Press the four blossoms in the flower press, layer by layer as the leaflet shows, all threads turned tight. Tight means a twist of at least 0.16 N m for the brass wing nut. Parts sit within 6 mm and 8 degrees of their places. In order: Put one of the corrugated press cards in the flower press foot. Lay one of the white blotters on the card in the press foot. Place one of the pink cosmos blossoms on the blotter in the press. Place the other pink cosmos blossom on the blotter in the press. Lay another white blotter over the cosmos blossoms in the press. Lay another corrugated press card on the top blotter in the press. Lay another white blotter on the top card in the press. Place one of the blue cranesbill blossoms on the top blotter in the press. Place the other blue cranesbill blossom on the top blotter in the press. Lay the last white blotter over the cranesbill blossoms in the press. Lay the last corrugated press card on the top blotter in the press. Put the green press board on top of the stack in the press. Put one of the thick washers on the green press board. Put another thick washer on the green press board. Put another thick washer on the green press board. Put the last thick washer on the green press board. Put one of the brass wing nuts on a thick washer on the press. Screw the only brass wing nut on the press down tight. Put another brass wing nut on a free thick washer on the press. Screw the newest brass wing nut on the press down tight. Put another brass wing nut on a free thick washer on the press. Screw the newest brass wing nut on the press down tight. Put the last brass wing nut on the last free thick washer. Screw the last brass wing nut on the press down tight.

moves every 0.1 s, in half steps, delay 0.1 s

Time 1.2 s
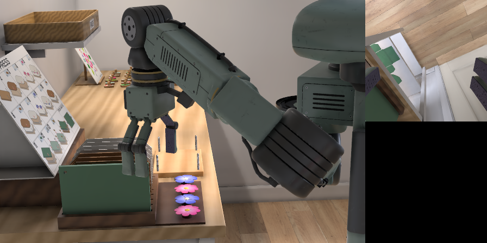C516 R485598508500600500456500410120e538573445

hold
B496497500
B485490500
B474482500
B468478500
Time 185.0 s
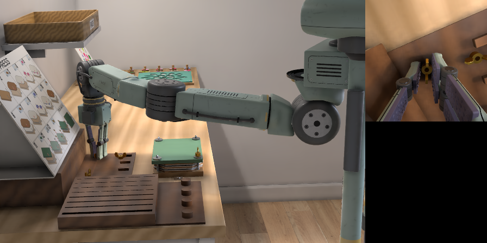C516 R429649686500600500593500462013e485594615

hold
hold
hold
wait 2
R500480500
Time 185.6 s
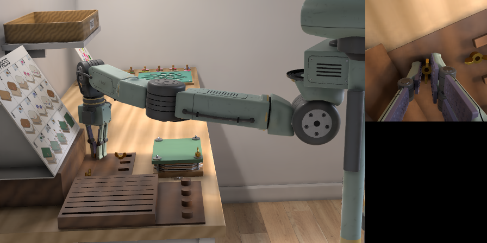C516 R429649686500600500593500462013e485594615

R507460500500498500500
R532452503500492500500
R558456503500486500500
R579456505501480498500
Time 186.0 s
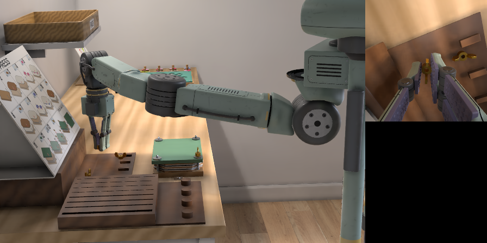C516 R433642686499600500594501466013e486591614

R595456506501476498500
R602456506501474498500
R601458508499474497500
R601456508499472497500
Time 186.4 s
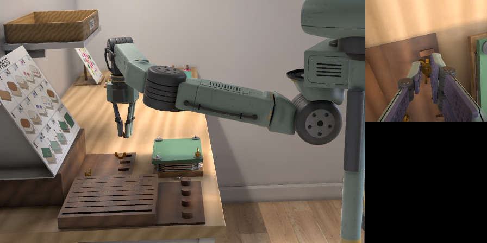C516 R453633687499600501598501483013e486584604

R598458509499474497500
R583466506499478497500
R564480505499484497500
R537502503499490497500
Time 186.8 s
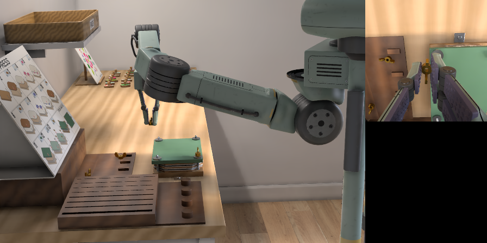C516 R472625689499600500600501500013e487578601

R516516501
R504516501
hold
hold
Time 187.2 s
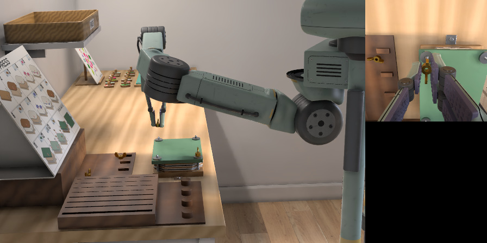C516 R475627689500600500600500503013e487578600

hold
R500518500
R500534500
R499538502
R500532500502500501500
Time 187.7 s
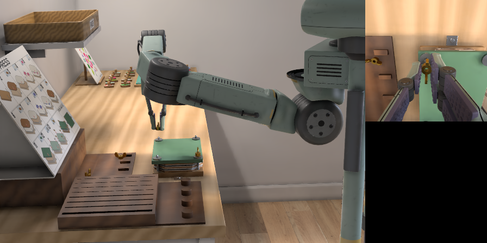C516 R475632689500600500600500503013e487580600

R502524501
R500516500500506500500
R500510500500538500500
R499508502500574500500
